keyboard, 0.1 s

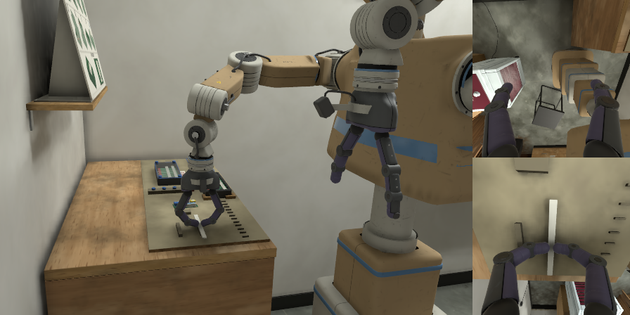R -74 396 853, 0 100 0, 97 0 26, 4, tips 0 -10 131, 0 10 131. L 196 180 537, 0 100 0, -27 0 96, 126, tips 0 75 146, 0 -74 147. Base. Camera 413, 1 25 97, 100 -4 0

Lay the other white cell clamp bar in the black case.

R> x4 thumb 0 1 -1 index 0 -1 -1
